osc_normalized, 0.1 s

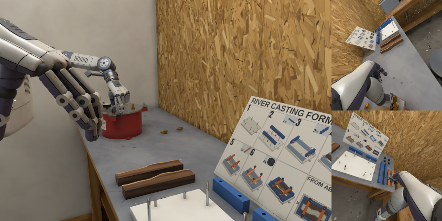R 345 -480 347, 0 0 -100, 100 0 0, 96, tips 15 -12 123, 21 106 124, 4 106 125, -13 107 122, -28 104 102. L 380 374 158, 0 0 -100, -53 85 0, 35, tips 10 -12 124, 15 -82 126, 7 -43 74, -10 -40 66, -21 -40 59. Camera 457 -822 450, 11 96 -24, 99 -12 -2

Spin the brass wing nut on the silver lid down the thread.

[0.000, 0.000, 0.000, 0.000, 0.000, 0.000, -1.00, 0.000, 0.000, 0.000, 0.000, 0.000, 0.000, 0.000, 0.000, 0.000, 0.000, 0.000, 0.000, 0.000, 0.000, 0.000, -0.034, 0.039, 0.002, 0.000, 0.000, 0.000, 0.28, 0.012, -0.005, 0.004, 0.000, 0.000, 0.000, 0.000, 0.000, 0.000, 0.000, 0.000, 0.000, 0.000, 0.000, 0.000]
